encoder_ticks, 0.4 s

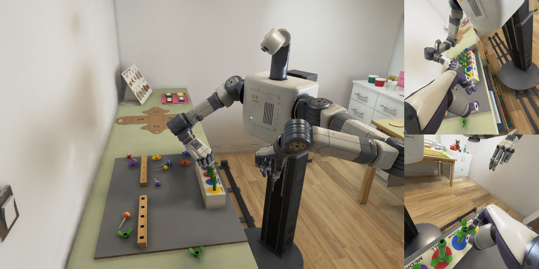R joints 45 34 -46 111 96 -85 -21, 383 -48 168, -35 8 -93, 1 100 8, 3, tips 15 33 124, 16 57 125, 7 45 64, -10 42 57, -22 42 52. L joints 75 75 -62 115 126 -86 -63, 389 268 276, 1 -1 -100, 25 97 -1, 23, tips 15 -28 125, 24 -66 125, 6 -66 125, -10 -40 66, -21 -39 59. Torso joints 713. Base. Camera 1101 789 806, -57 -71 -41, -78 62 1
2556,2438,1525,3315,3136,1081,1810,3,15,33,124,16,57,125,7,45,64,-10,42,57,-22,42,52,2899,2902,1340,3356,3476,1071,1332,23,15,-28,125,24,-66,125,6,-66,125,-10,-40,66,-21,-39,59,713,0,0,2048

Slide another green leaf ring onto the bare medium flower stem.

2499,2441,1501,3282,3094,1118,1741,0,16,40,122,17,50,123,7,45,64,-11,42,57,-21,41,52,2899,2903,1340,3356,3476,1071,1332,23,15,-28,125,24,-66,125,6,-66,125,-10,-40,66,-21,-39,59,713,0,0,2048
